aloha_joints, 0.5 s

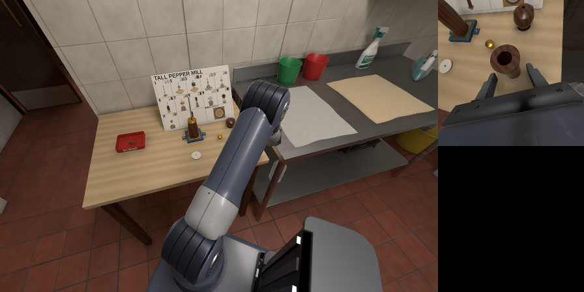R joints 102 61 79 66 48 57, 89 -567 48, 61 -35 -70, -50 -87 0, 66. Torso joints 522. Camera -33 78 745, 23 -62 -75, -93 -35 0
[1.788, 1.062, 1.371, 1.159, 0.831, 0.990, 0.60, 0.522]

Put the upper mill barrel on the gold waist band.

[1.744, 1.126, 1.328, 1.203, 0.795, 0.978, 0.60, 0.522]
